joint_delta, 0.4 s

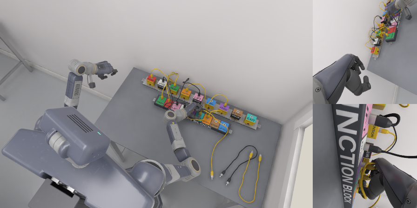R joints 30 41 -81 70 -33 -74 27, 621 -271 53, 23 -86 -46, 97 20 11, 11, tips 18 28 106, 18 66 107, 6 43 73, -10 40 65, -21 39 59. L joints 48 45 -32 103 48 -96 -35, 521 292 228, 23 14 -96, -77 64 -9, 10, tips 17 -29 106, 17 -65 108, 6 -43 74, -10 -40 66, -22 -39 60. Torso joints 640. Base. Camera -15 -319 1236, 42 24 -87, 45 -89 -3

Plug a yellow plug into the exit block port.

R498501504519504484485499t500501500i500500500m500501502r500500501l500500500 L500500500500500500500501t499500500i500500499m500500501r500500500l501499499 B500500500
